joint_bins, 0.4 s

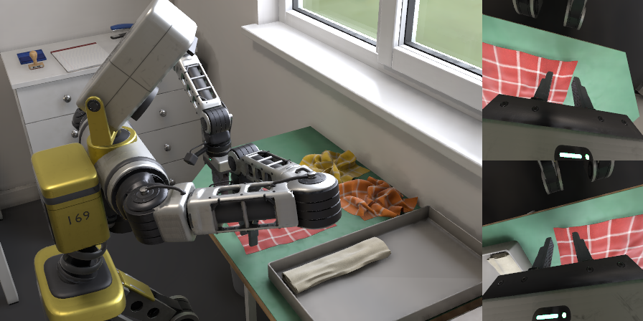R joints 100 36 -105 132 91 -78 95, 297 -101 43, 0 0 -100, 1 100 0, 38. L joints 121 28 -125 128 102 -59 88, 315 96 49, 0 0 -100, 1 100 0, 38. Torso joints 297. Base. Camera -151 -1078 875, 35 79 -50, 90 -44 -5

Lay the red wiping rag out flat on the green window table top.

128 128 128 128 128 128 128 87 121 120 139 88 146 113 97 87 128 128 128 128
